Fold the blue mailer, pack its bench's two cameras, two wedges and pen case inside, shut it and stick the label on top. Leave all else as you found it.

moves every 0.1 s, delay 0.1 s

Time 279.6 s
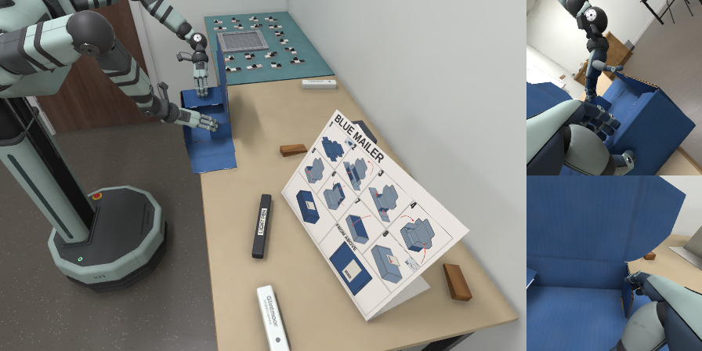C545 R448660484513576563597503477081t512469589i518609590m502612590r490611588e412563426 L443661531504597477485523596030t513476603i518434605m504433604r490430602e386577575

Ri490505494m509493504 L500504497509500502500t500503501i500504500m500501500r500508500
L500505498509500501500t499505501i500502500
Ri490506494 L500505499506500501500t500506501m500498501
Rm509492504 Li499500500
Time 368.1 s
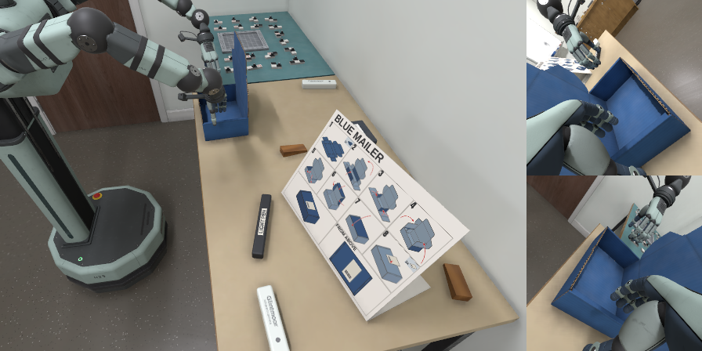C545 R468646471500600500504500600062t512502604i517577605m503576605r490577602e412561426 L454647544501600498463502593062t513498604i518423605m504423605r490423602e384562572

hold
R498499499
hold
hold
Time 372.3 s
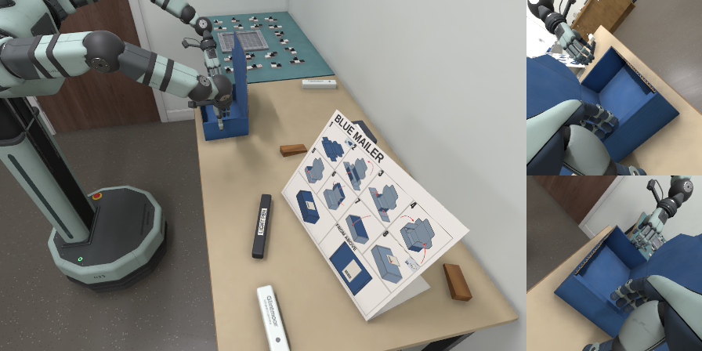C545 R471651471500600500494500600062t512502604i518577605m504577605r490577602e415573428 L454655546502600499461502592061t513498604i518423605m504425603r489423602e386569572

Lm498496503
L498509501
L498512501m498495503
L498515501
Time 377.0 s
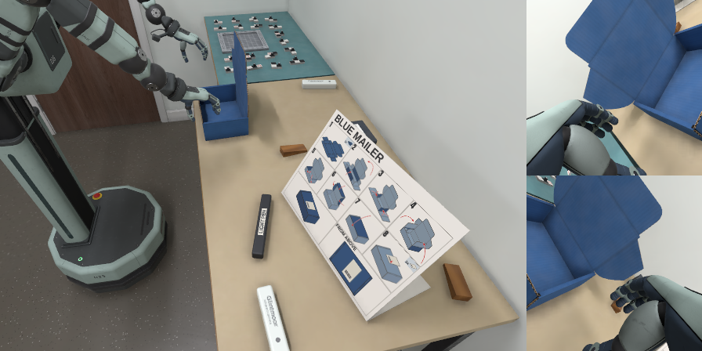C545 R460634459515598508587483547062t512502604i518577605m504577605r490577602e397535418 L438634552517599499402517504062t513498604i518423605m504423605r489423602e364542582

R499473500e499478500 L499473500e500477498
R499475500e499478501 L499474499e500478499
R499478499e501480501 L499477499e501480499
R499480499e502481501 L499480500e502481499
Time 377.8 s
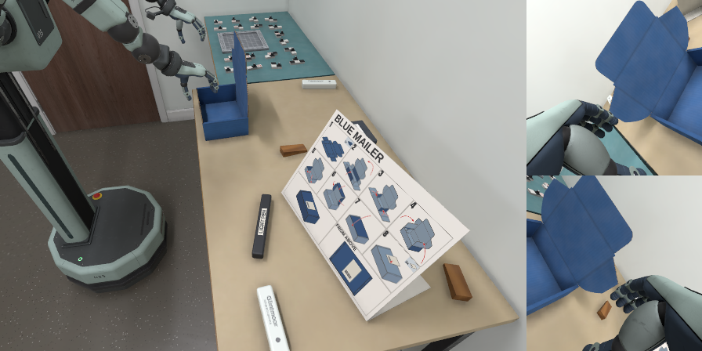C545 R460616459515598508587483547062t512502604i518577605m504577605r490577602e397516418 L439616552517599499402517504062t513498604i518423605m504423605r489423602e364523582

hold
hold
hold
R501507488t500499500i500501500r500501500 L501506480500498500500t500501500m500499500r500499500
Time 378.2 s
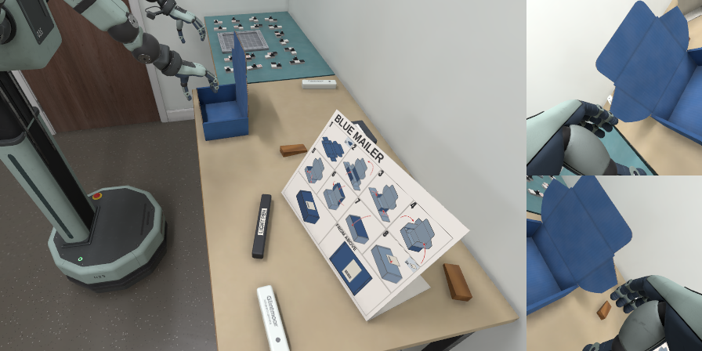C545 R460616459515598508587483547062t512502604i518577605m504577605r490577602e397516418 L439616552517599499402517504062t513498604i518423605m504423605r489423602e364522582

R503514477500501500500 L505514461
R505518471501501500500 L507518452501498500500
R506518471501501500500 L507517452501497499500i500499500
R504517472 L505517453500497499500
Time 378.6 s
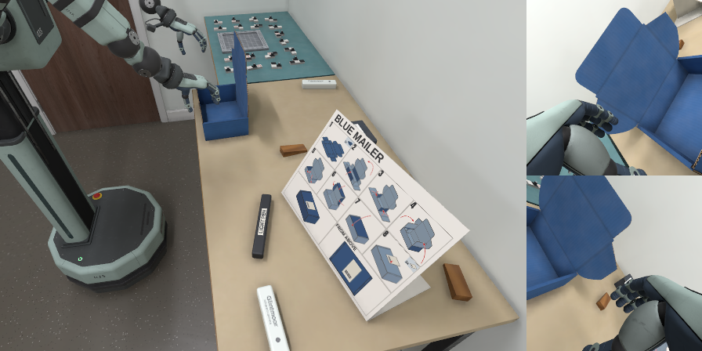C545 R462623448515598508587483545064t512501604i518577605m504577605r490577602e400522411 L441623533517599500401517500063t513499604i518423605m504423605r489422602e379524566

R503516474500501499500 L504516455
R503516475 L504517456500498500500e525519459
R503516474500501500500 L505517456500497500500
R504517474500502500500 L506517455500497500500
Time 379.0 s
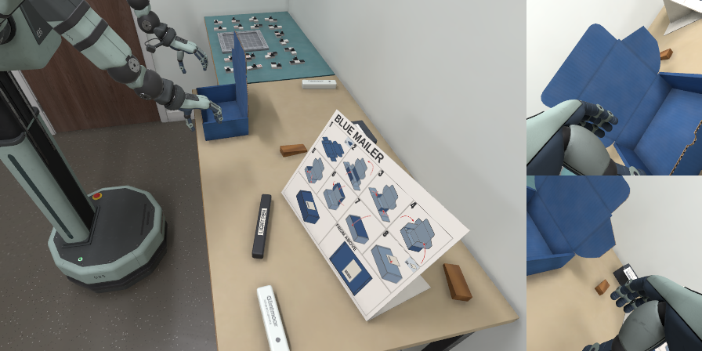C545 R464630437516598508588482544064t512501604i518577605m504577605r490577602e401527406 L443630516517599501401517497063t513499604i518422605m504423605r489422602e388529551

R504517474 L506517455500498499500
R504516474500501500500 L505517456500498499500
R504516475500501500500 L504517456500498500500
R503516476500501500500 L504517456500498500500e506533466
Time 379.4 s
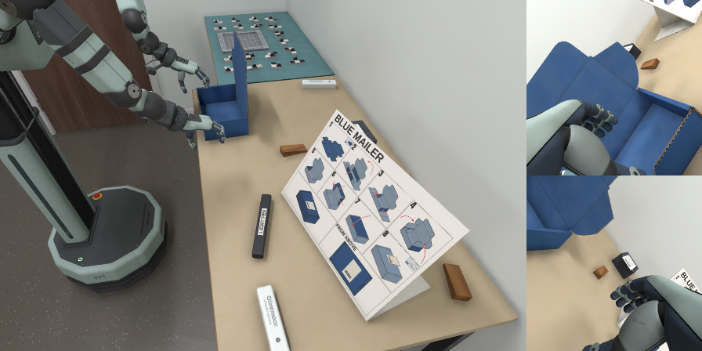C545 R467639424516598508589482542064t512501604i518577605m504577605r490577602e403536399 L447639493517599501402517493063t513499604i518422605m504423605r489422602e394542528

R504516475 L505517456500497499500e505542476
R504517474500501500500 L505517457e503545476
R504515476 L505516460500498500500e500544476
R502508486 L502509476e498527485
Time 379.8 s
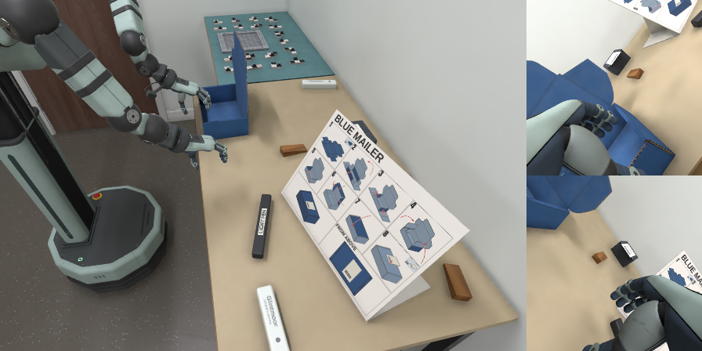C545 R469646413515598508590483541064t512501604i518577605m504577605r490577602e404543395 L449646475517598502402517490063t513499604i518422605m504423605r489422602e396556519

L499502494e499510496
R498498502 Le501502499
hold
hold
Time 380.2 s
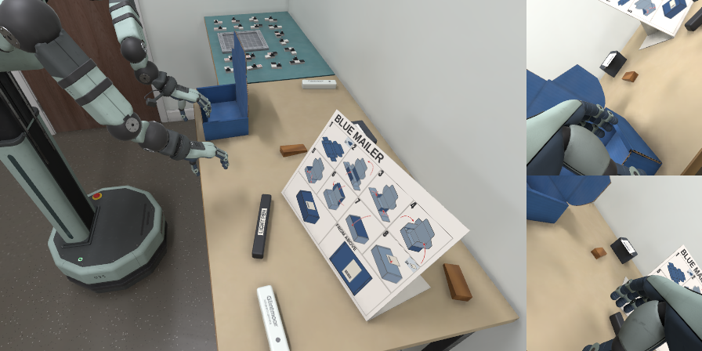C545 R469647411516598508590482541064t512501604i518577605m504577605r490577602e404546394 L450648472517598502402517489063t513499604i518422605m504423605r489422602e395563516

hold
hold
B501498499
B506492496
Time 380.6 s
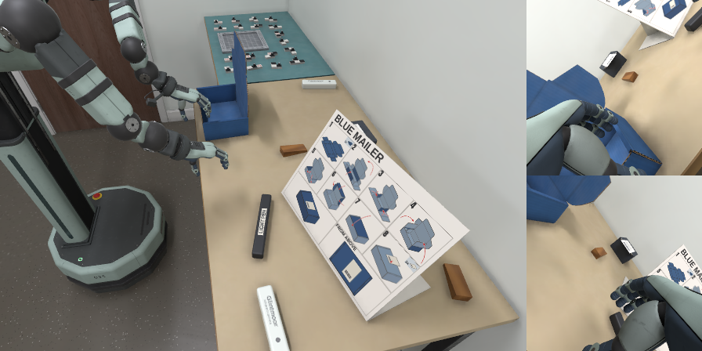C545 R469647411516598508590482541064t512501604i518577605m504577605r490577602e404546393 L450648471517598502402517490063t513499604i518422605m504423605r489422602e396563515

B512483492
B519474487
B524467483
B529460480
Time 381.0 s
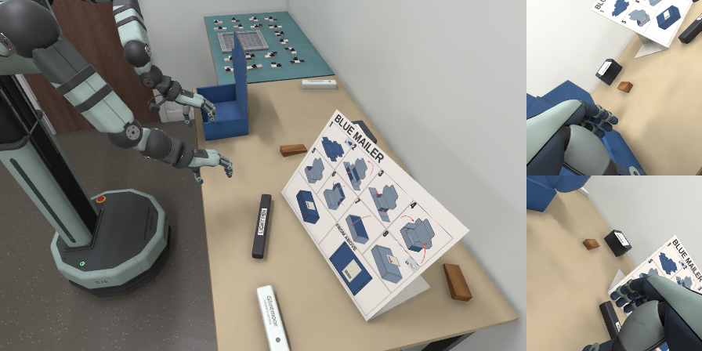C545 R474647399516598507591482538064t512501604i518577605m504577605r490577602e407546386 L456647460517598501402517492063t513499604i518422605m504423605r489422602e402563508

B532454477
B535450475
B537448474
B538446473
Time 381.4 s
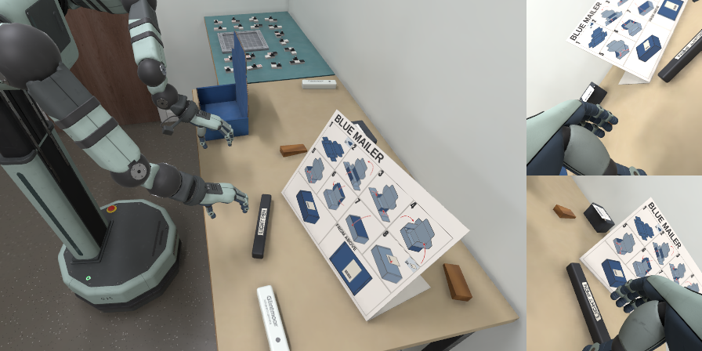C545 R486647369516598506593482531064t512501604i518577605m504577605r490577602e417546362 L473648432517598500402517500063t513499604i518422605m504423605r489422602e420563485

B537447473
B536449475
B533452477
B530457479
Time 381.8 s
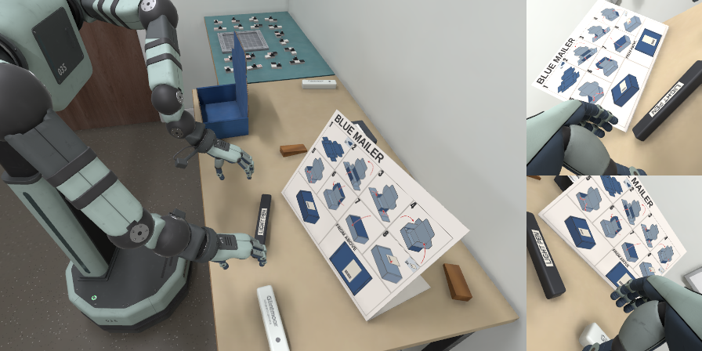C545 R497648335517598505596482524064t512501604i518577605m504577605r490577602e427546334 L488648398517599499402517507063t513499604i518422605m504423605r489422602e440563456

B526464481
B521471485
B515479489
B509488494
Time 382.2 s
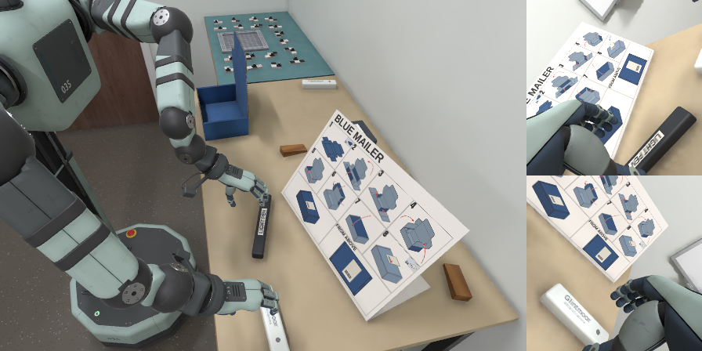C545 R502648313517598504597482519064t512501604i518577605m504577605r490577602e433545313 L496648376517599498402517513063t513499604i518422605m504423605r489422602e453562434

hold
hold
hold
hold
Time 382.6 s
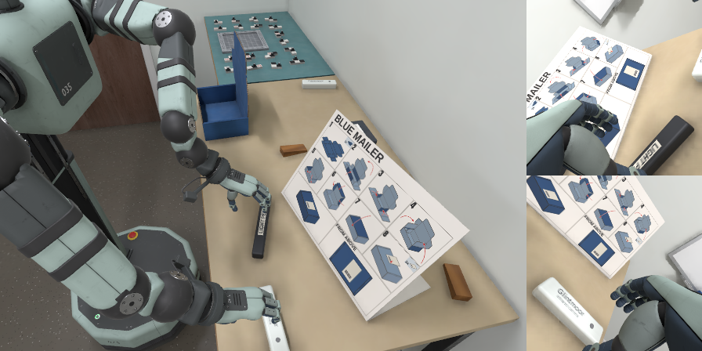C545 R502647311517598504597482518064t512501604i518577605m504577605r490577602e434545309 L497647374517598498402517513063t513499604i518422605m504423605r489422602e455562430

hold
hold
hold
hold
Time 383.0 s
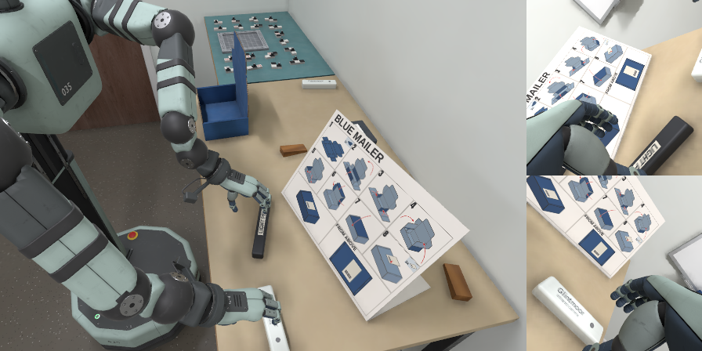C545 R502648310517598504597483518064t512501604i518577605m504577605r490577602e434546309 L497648373517599498402517513063t513499604i518422605m504423605r489422602e455563430

R508504508500499500500 L507505509e504510509
R518510513499498500500 L515511515e508514515
R524513515499497500500 L519514518
R522512514 L518513517
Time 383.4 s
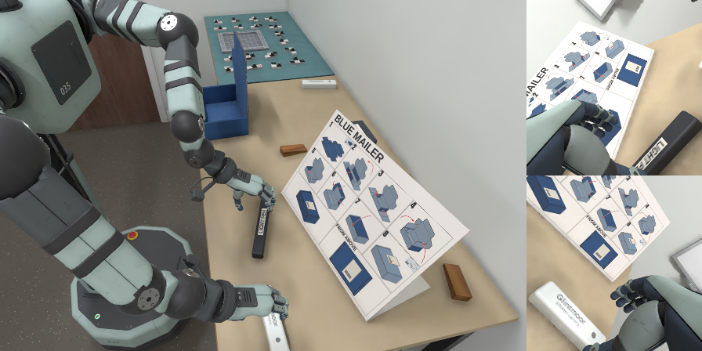C545 R507651313517598504596483520064t512501604i518577605m504577605r490577602e437549312 L502651377517598498402517513063t513499604i518422605m504423605r489422602e457566433

R511507509500499500500 L510507510
hold
R498497501
hold
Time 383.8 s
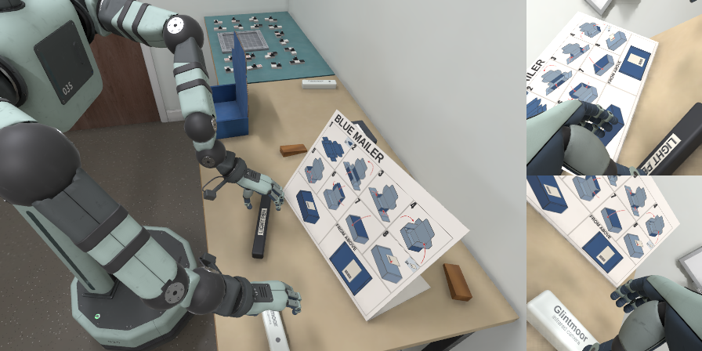C545 R512654316517599504596483522064t512501604i518577605m504577605r490577602e441554315 L506654381517598498402517513063t513499604i518422605m504423605r489422602e458567436

hold
hold
R500499502 L500500503
R500498502 L499499503
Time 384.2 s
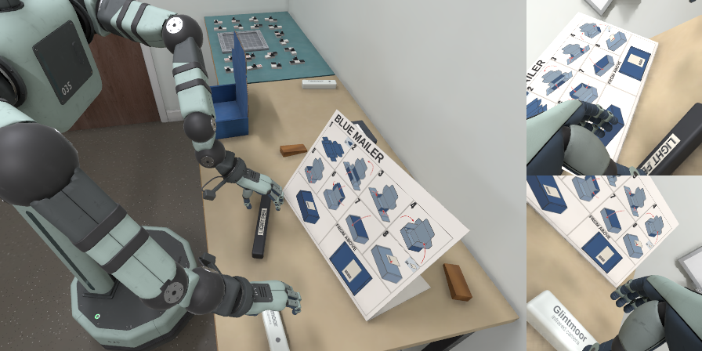C545 R512653316517599504596483522064t512501604i518577605m504577605r490577602e441554315 L506654381517598498402517513063t513499604i518422605m504423605r489422602e458567436

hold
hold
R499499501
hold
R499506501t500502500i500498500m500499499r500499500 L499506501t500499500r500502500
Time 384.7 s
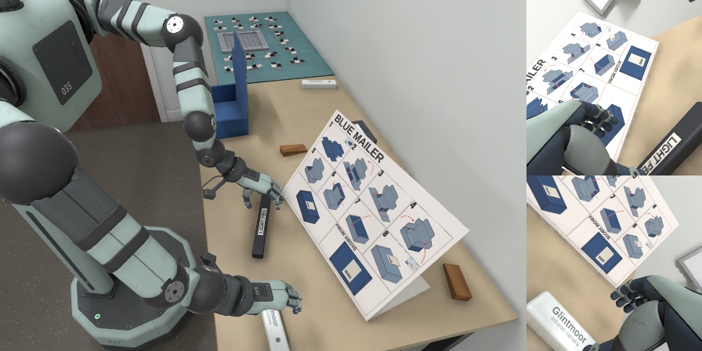C545 R512653317517599504596483522064t512501604i518577605m504577605r490577602e441554315 L506654381517598498402517513063t513499604i518422605m504423605r489422602e458567437

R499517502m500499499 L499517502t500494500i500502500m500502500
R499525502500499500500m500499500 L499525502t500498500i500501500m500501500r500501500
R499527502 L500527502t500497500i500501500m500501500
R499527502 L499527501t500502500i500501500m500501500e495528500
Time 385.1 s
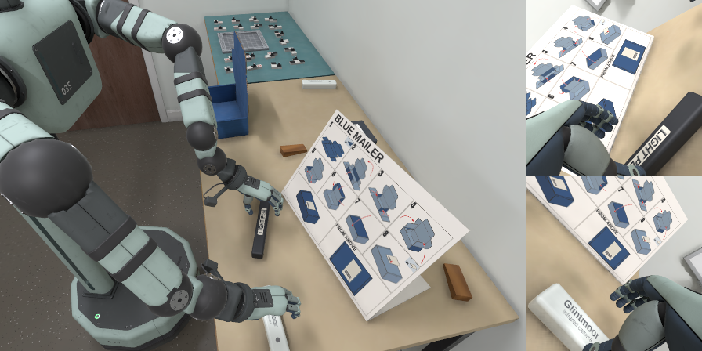C545 R512662317516599504596483522061t512503604i518576605m504576605r490577602e442560316 L506662381517599498402517513059t513495604i518424605m504424605r489424602e457572435

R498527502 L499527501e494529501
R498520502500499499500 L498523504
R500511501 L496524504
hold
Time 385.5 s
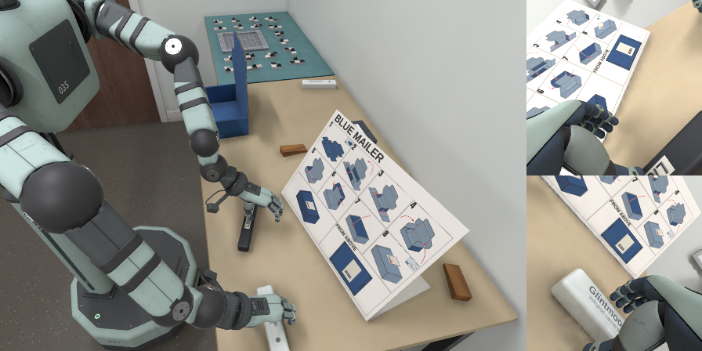C545 R511671317517598504596482523060t512503604i518576605m504576605r490577602e443572317 L506666381517599497402517513058t512495604i518424605m504424605r489424602e456579435

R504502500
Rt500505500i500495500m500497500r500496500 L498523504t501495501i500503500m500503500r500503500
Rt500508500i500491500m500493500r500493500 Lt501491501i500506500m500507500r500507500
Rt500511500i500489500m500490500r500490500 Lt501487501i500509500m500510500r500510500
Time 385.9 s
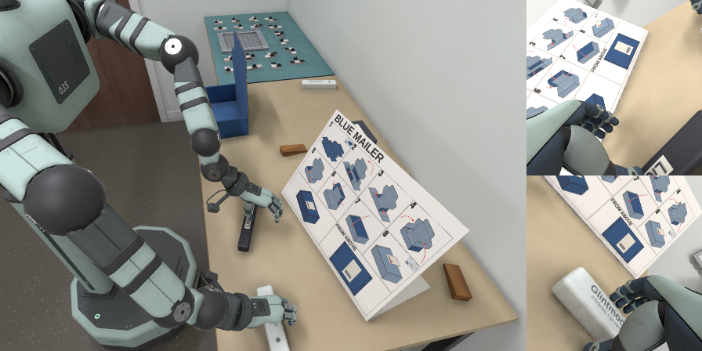C545 R512672317517598504596482523056t512505604i518573605m504574605r490575602e443574318 L506667381514599497402515513056t511495603i518426605m504426605r489425602e456579435

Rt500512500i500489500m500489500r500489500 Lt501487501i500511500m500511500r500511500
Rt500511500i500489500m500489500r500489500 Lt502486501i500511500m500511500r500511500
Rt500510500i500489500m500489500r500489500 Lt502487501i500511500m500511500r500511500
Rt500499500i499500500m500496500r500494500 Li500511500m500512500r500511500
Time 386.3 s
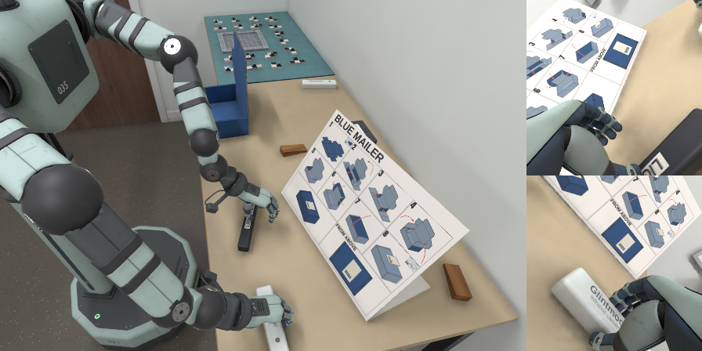C545 R511671317518598504596482523035t512515605i518562605m504562606r490562602e443573318 L505667380514599497402514513040t510491604i518438606m504439605r489438602e456579435

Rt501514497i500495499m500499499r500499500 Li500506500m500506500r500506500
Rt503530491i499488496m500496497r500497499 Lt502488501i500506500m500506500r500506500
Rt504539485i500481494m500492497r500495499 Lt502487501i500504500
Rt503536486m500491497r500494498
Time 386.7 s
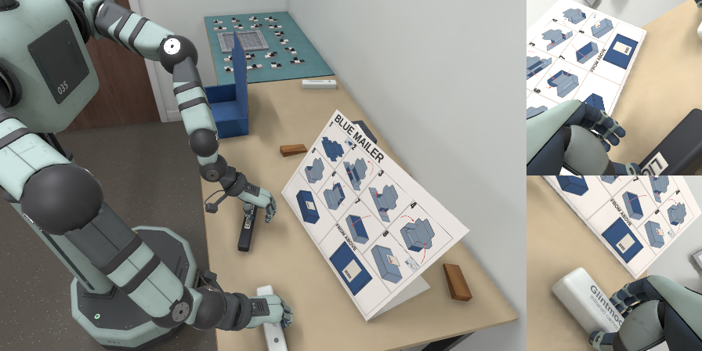C545 R511671317518598504596482523032t513517604i517561605m504561605r490561603e443573318 L505667380514599497402514513029t510490604i518448606m504449606r489448602e456579435

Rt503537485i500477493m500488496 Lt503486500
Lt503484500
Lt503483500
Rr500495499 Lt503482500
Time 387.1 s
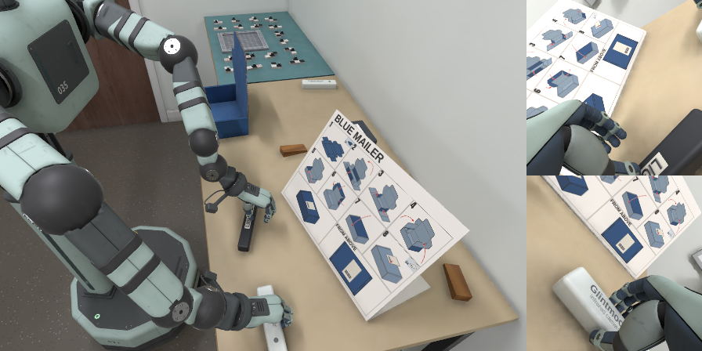C545 R511671317518598504596482523031t513517604i519561605m503561605r489561602e443573318 L505667380514599497402514513027t510490605i518450606m504450606r489449602e456579435

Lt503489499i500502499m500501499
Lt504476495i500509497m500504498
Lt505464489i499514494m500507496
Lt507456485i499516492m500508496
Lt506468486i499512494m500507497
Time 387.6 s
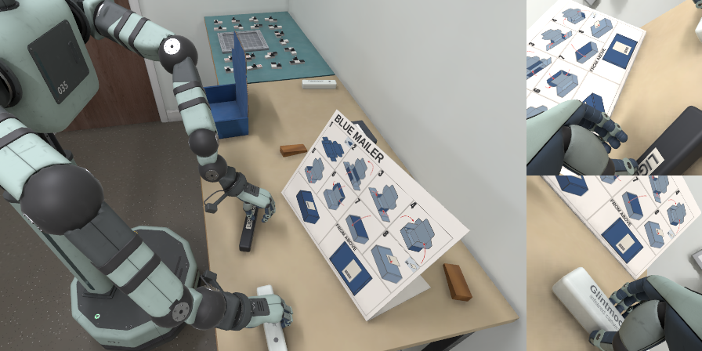C545 R511671317518598504596482523031t513517605i519560605m503561605r489561602e443573318 L505667381514599497402514513008t511477603i517458603m504454604r489449602e456580435

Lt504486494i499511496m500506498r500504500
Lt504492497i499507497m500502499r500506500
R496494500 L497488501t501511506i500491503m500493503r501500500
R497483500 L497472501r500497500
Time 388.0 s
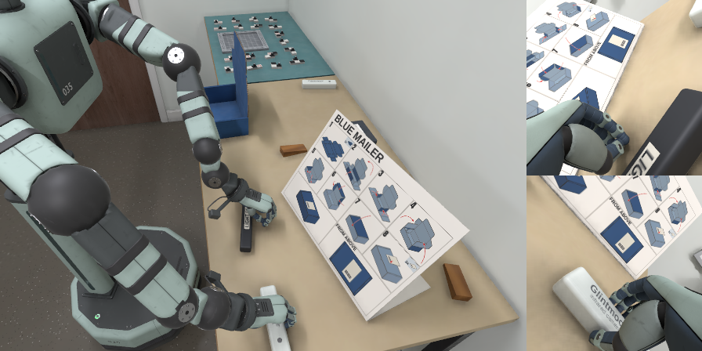C545 R513671317517598504596483523031t513517604i519561605m503561605r489561602e443572317 L506673381516599498402516513000t511461599i519460603m503457603r489452603e455583435

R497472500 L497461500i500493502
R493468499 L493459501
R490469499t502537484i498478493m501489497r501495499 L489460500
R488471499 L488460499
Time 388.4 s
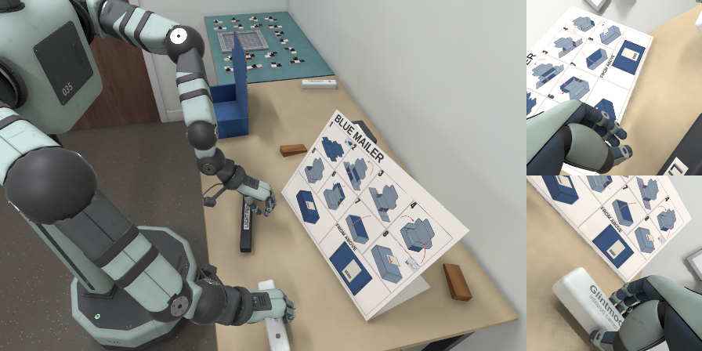C545 R511661316517598504596482523031t513517605i519560605m503561605r489561602e442561315 L505658381517598498402517513008t512471604i518450605m503450605r489449603e458572438

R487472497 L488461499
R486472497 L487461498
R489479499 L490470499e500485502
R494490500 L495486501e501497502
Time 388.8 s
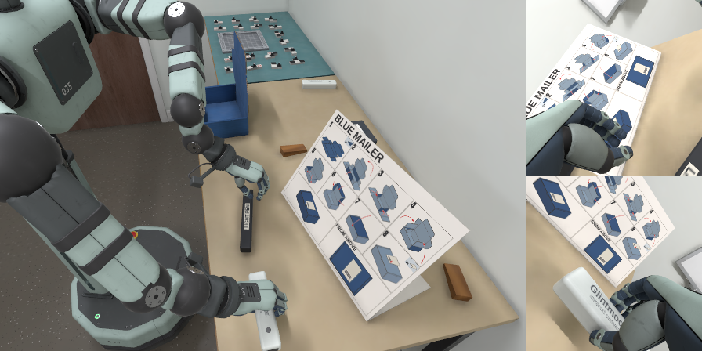C545 R506649315517598504596482524031t513517604i518561605m504561605r490561602e438548313 L500641380517598498402518513008t513471604i518450605m503450605r489449603e459560439

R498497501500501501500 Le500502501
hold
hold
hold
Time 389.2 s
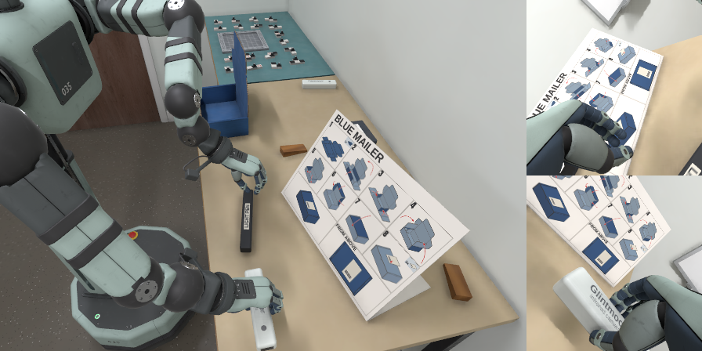C545 R505647315516599504596483523031t513517604i518561605m504561605r490561602e437546313 L499638380517598498402517513008t513471604i518450605m503450605r489449603e460559440

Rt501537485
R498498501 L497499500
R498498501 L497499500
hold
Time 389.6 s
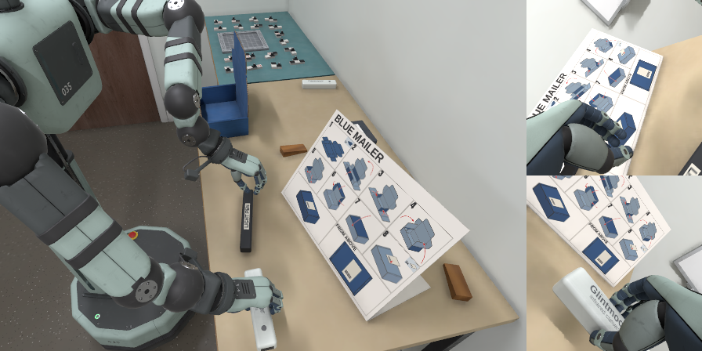C545 R505647315516599504596483523031t513517604i518561605m504561605r490561602e437545312 L498637380517598498402517513008t513471604i518450605m503450605r489449603e460559440

hold
L498505503500499500500t500502500i500499500m500499500r500499500
L497511505500498501500t500505500i500495500m500496500r500496500
L497513505500498501500t500508500i500492500m500492500r500492500
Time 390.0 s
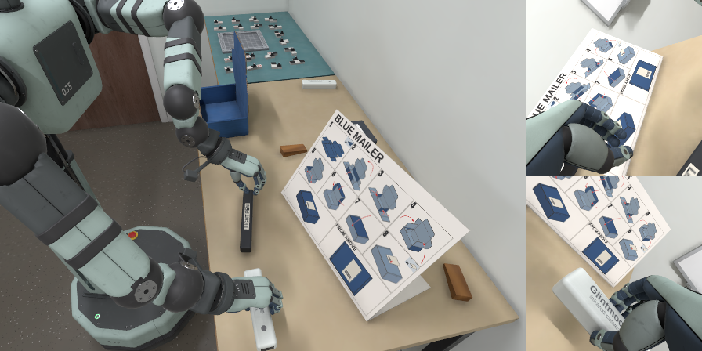C545 R505647315517599504596483523031t512517604i518561605m504561605r490561602e436545312 L498638380517598498402517513009t513471604i518450605m503450606r489449603e459560440

L497512505500498501500t500510500i500489500m500490500r501491500
L496512506500498501500t500511500i500489500m500489500r500489500
L496513506500498502500t500512500i500489500m500489500r500490500
L497512505500497502500t500512500i500489500m500488500r500489500
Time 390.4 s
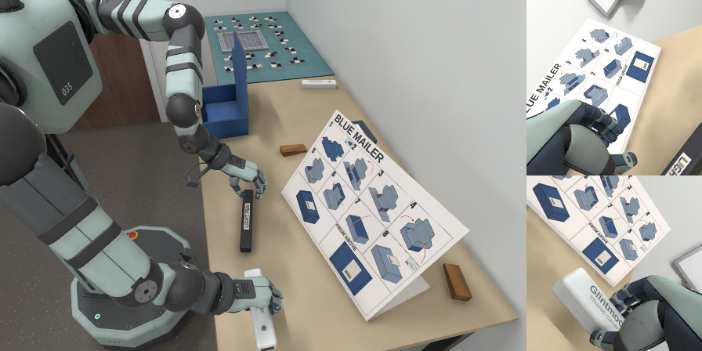C545 R505647315517599504596483523031t512517604i518561605m504561605r490561602e436545312 L497644382515599499402515510029t512481604i518439605m503439606r490439603e459563439

L497512505t500512500i500488500m500488500r500488499
L497512505500498501500t500510500i500490500m500490500r500489499
L497512505500497501500
L496513505500498501500r500497500
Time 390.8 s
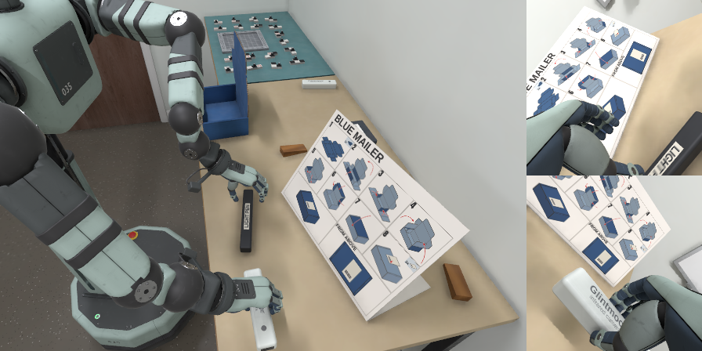C545 R505647315517599504596483523031t512517604i518561605m504561605r490561602e436545312 L496650384513599499401513506057t512495605i518425605m503425606r489425602e459567439

L497512505500498501500
L497512506500498501500
L496512505500498501500
L498507503
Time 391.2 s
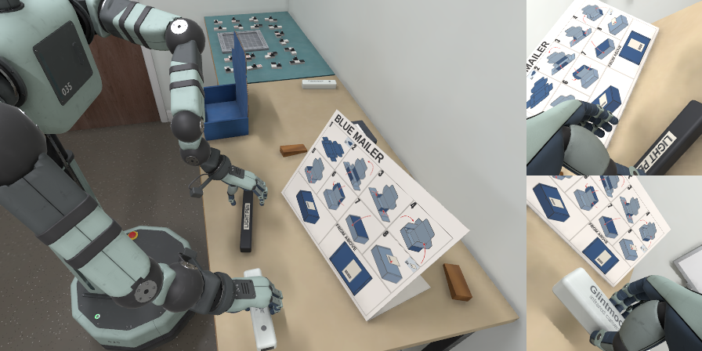C545 R505647315517599504596483523031t512517604i518561605m504561605r490561602e436545312 L495656385511599500401511503063t512498605i518423605m503423606r489422602e459570438

hold
hold
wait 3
L500498502
hold
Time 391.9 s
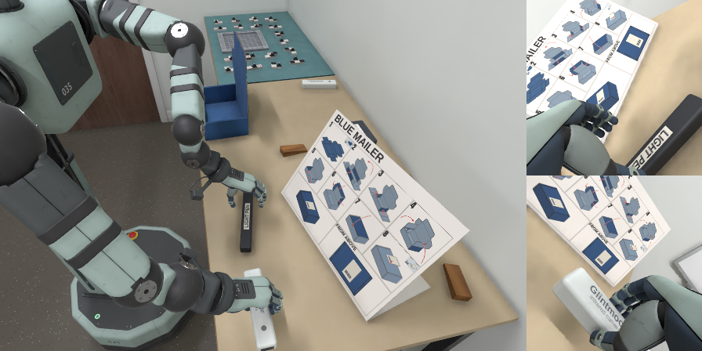C545 R505647315517599504596483523031t512517604i518561605m504561605r490561602e436545312 L495658386511599500401511502063t512498605i518423605m503423606r489422602e459572438

hold
hold
L499514502t500499500r500502500
L498529502t500493500i500503500m500502499
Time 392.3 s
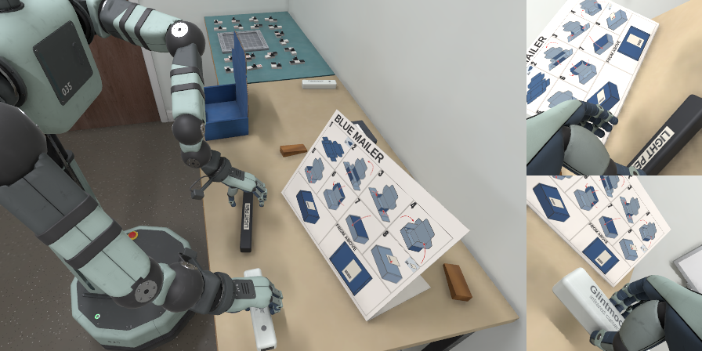C545 R505647315517599504596483523031t512517604i518561605m504561605r490561602e436545312 L495658386511599500401511502063t512498605i518423605m503423606r489422602e459571438

L498534502t500499500i500501500m500501500
L499530502t500496500i500503500m500501500
L499518502t500502500i500500499
Li500500499
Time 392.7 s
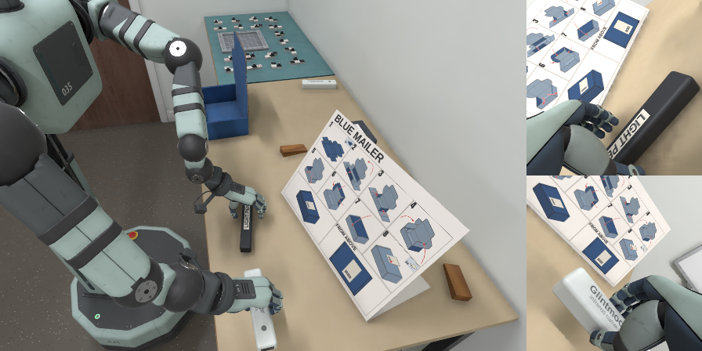C545 R505647315516599504596483523031t512517604i518561605m504561605r490561602e436545312 L495672386511599500401511502058t512495605i518425605m503424605r489424602e456580436

Li500499500
Lt500499500i500503501m500502500r500502500
L499499501t500495500i500507501m500505500r500505500
Lt500491500i500510500m500508500r500509500
Lt500489500i500511500m500510500r500511500
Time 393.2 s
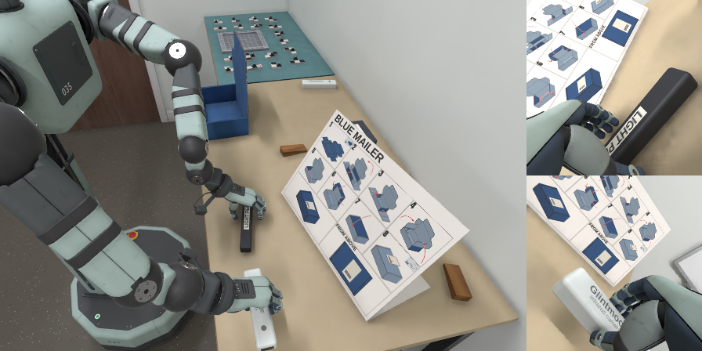C545 R505647315517599504596483523031t512517604i518561605m504561605r490561602e436545312 L495673386511599500401511502053t512494605i518429606m503427605r489427602e456581436

Lt500489500i500511500m500511500r500511500
Lt500490500i500511500m500512500r500511500
Lt500490500i500511500m500512500r500511500
Lt500490500i500504500m500511500r500510500
